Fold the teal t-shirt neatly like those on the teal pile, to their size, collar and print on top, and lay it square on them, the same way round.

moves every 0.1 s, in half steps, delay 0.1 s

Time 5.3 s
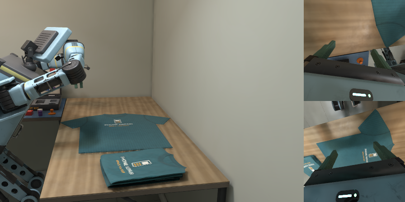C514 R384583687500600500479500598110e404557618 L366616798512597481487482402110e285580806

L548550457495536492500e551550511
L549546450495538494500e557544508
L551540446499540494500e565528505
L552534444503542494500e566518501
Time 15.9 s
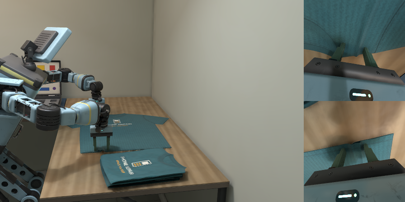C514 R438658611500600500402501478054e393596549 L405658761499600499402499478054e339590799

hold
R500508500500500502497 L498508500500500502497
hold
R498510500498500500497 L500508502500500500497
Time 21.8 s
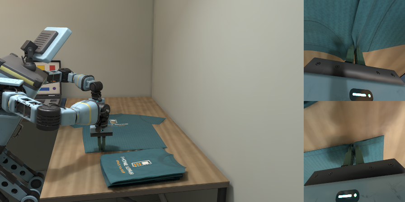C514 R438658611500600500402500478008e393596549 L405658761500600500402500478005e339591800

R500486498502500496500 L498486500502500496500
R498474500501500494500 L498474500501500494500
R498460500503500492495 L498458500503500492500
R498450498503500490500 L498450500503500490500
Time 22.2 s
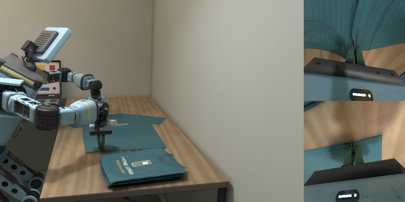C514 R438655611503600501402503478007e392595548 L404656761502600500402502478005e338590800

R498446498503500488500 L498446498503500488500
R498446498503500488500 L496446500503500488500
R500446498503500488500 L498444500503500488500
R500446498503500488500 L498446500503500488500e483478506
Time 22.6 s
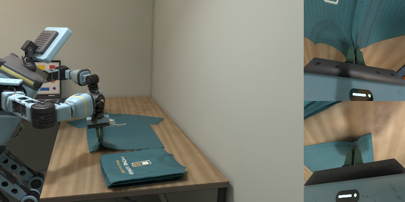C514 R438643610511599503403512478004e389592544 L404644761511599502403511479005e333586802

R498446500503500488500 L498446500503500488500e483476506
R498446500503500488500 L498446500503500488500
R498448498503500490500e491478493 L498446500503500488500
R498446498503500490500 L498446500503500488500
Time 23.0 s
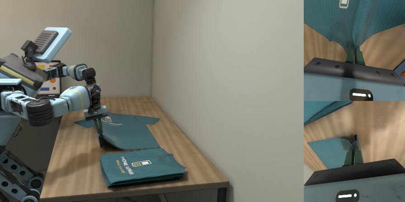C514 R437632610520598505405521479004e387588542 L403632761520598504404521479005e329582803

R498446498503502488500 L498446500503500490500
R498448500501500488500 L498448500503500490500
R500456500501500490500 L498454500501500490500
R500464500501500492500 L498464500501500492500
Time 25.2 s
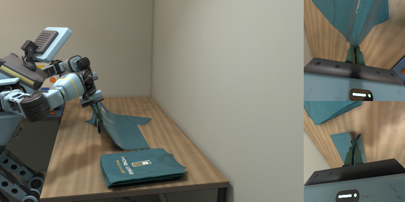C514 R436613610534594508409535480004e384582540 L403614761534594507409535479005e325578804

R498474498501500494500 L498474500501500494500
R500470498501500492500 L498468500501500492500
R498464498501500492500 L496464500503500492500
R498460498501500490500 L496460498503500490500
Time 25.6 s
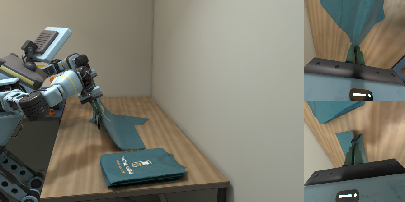C514 R436607610538592509410539480004e383581539 L402608761538592508410539480005e324577805

R498456498503502488500e492482497 L498456498503500490500e488482501
R498452498503502488500 L496452500503500490500
R496448498503500488500 L496448500503500488500
R496448500503500488500 L496448500503500488500
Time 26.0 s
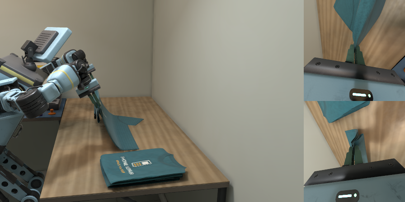C514 R435597609546588510414547482004e382578538 L401598761546588510414547481005e322573804

R498448498503500488500 L496448500503500488500
R498448498503500488500 L496448500503500488500
R496448498503500488500 L496448500503500488500
R496448498501500488500 L496446498505500487500
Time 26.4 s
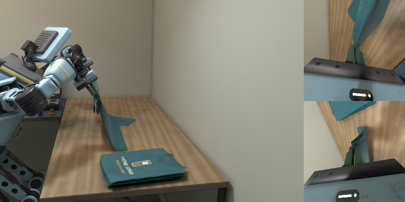C514 R435586609554583512418555483004e381575538 L401587761553584512418555482005e321571804

R498448498501500488500 L496448498505500487500
R498448498502500486500 L496448500502498486500
R498448498502500486500e492482499 L496448500502498486500e492480497
R496448498503500488500 L494446501503500488500
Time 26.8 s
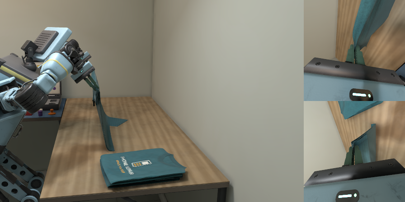C514 R434574609561578514424563483004e381572539 L400575761561578514424563483005e320568804

R496448498503500488500 L494448501503500488500
R498448498503500488500 L496448500503500488500
R498448498503500488500 L496448500503500488500
R496448498503502488500 L496448500503500488500e511494495
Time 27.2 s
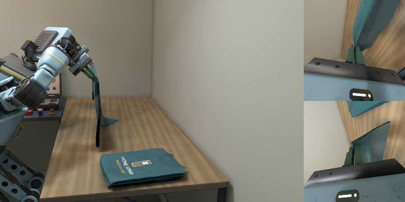C514 R433563608568572515430569484004e380569539 L399564761568572515430569484005e319565803

R496446498502502486500 L496448500505500487500
R498446498502500486500 L496448500505500487500
R498448498503500488500 L494446501502500486500
R496448498503500488500 L494446499502498486500
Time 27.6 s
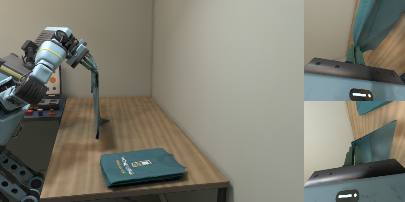C514 R432552608574565516437576486004e380565540 L398553761574565517436576486005e321563802

R496448498503500488500e494480505 L494446501503498488500
R496448496503500488500 L496450500503500488500
R496452498503500488500 L496452500503500488500e511494495
R496456498501500488500 L496456498503500490500
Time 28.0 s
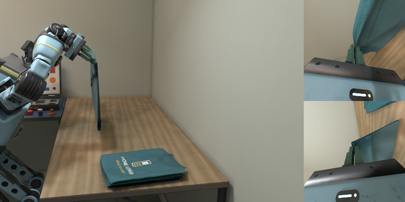C514 R431541608579558518443581488004e380561542 L397541761580558518444582487005e321560801

R498462498501502490500 L498464500503500492500
R498468498503502492500 L496466500503500492500
R498472498503500492500 L496472500501500492500
R498476498501500494500 L498478500501498494500
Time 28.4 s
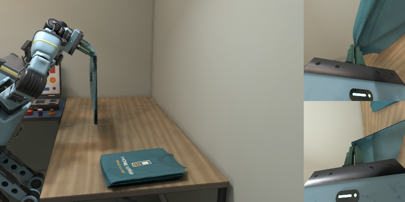C514 R430533608583552518449585489004e380559543 L396534761583552519449585489005e323558799

R500482500500500496500 L498482500502498496500
R500488500 L498488500502500496500
R500494500500500498500 L500492502
hold
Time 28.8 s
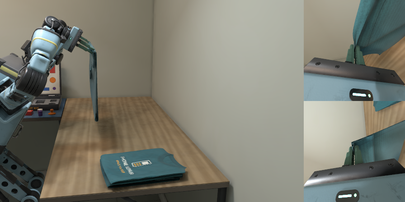C514 R430529608584550519451586489004e380557544 L396530761585550519452587489005e323557799

R500498498
hold
hold
L498500500
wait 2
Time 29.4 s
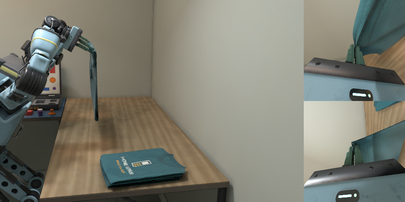C514 R430529607585550519451587489004e380557544 L396530761585549519452587489005e323557799

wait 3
R500500500
hold
R502502500
R502504500 L502502502
R506506499 L506506501
R510510501 L510510503500500502500
R514514502500500500500 L515514504
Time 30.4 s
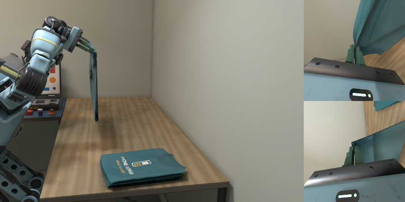C514 R431530608585550519451587489004e380558544 L396531761585550519452587489005e323557799

R517518504500500502500 L519520506498500502500
R521524504 L523524508
R527530505498500502500 L527528509500500502500
R529532505 L529530507500500502500
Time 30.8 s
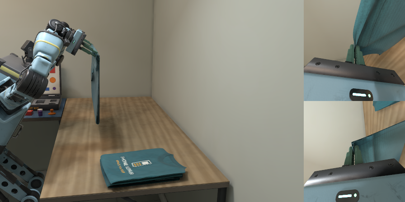C514 R435534608584551519450586489004e381560543 L400535762584551519450586488005e324559800

R531532505500502502500 L531530507500500502500
R531530505500502502500 L531530509500500502500
R531530507e504512498 L529532509
R531532507500500502500e502510498 L529532509500500502500
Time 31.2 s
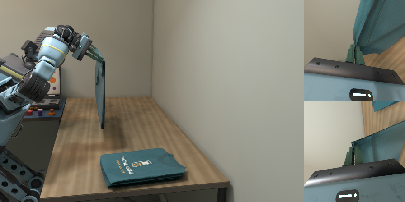C514 R441541610583553518448585489004e383563543 L407541763583553518448585489005e326562800

R529532505500500502500 L531532507e502508502
R531530505 L531530507500500502500
R531530507498500502500 L531530507
R531532507 L531532509498498502500
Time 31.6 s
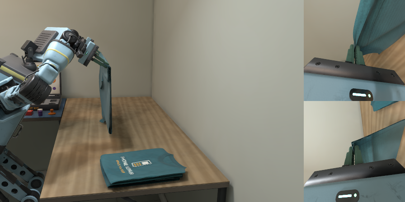C514 R448548611582554518447584489004e384566543 L414548765582554518447584488005e327565801

R531532507 L531532509
R531530505500500502500 L531530507500500502500
R531530507 L531530507
R533530506 L531530507500500502500
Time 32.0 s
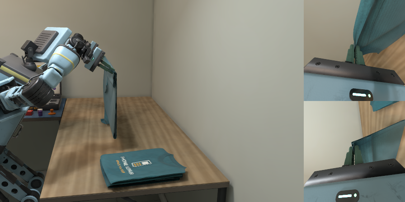C514 R455555613581556518446583488004e386568544 L420555766581556518445583487005e329567801

R533530506498500502500 L531530507
R531530507 L531530507500500502500
R531530507 L531530509
R531528505500500502500 L531530509500500502500
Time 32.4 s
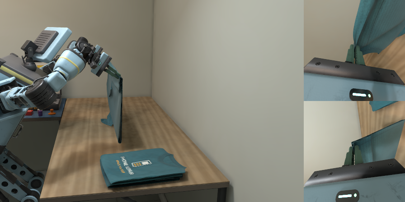C514 R462561614580557518444582487004e388571546 L427562768580557518444582488005e332570800

R533528506 L533530508
R533528506 L533530506500500502500
R533530506498502502500 L531530507498498502500
R533528506 L531528509498498502500e513504495
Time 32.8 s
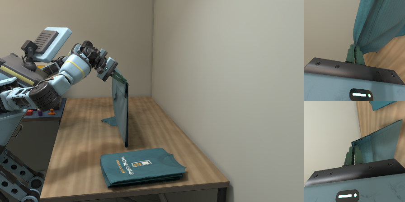C514 R469568616579558518443581487004e391573548 L434569769579559517443581487005e336572799

R533528506500500502500 L533528508500500502500e511502495
R533530506500500502500e509502511 L533526508500500502500
R533530505498500502500 L533528508500500502500
R533526506498500502500 L533528508500500502500
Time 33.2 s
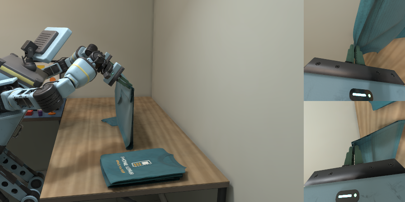C514 R476574618578560517441580487004e394575551 L442575771578561517441580486005e339573798

R533528508500500504500 L533528506500500504500
R533528506 L533528508
R533528506500500502500 L533528508500500502500
R533528506498500502500 L533528508498500502500
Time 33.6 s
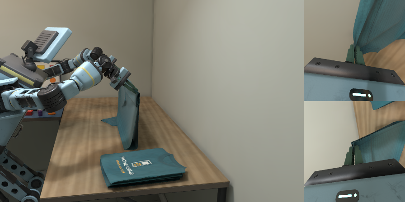C514 R483580619576562517439578487004e396576555 L449581773576562517439578486005e343575796

R535528506 L533526508
R535526506498500502500 L533528508500500502500
R535526506 L533528508500500504500
R533526506500502502500 L535526508
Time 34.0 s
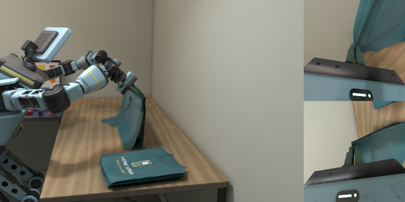C514 R491587621575564517438577486004e400578559 L456587774575564516438577486005e348578794

R533526506500502502500 L533526508500498502500
R531524507498500502500 L531522507500498502500
R529520505498500502500 L527520507500500502500
R523516504500500502500 L523518506500500502500
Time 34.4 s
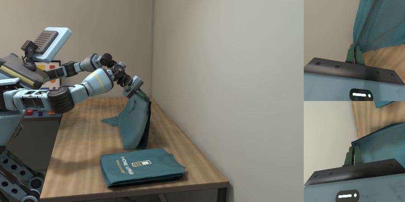C514 R498592622574566516436576486004e403580564 L464593776574566517436575485005e353579790

R517512504 L517512504
R512508503 L513508505
R508506501 L508504503500500502500
R504504500 L504502502
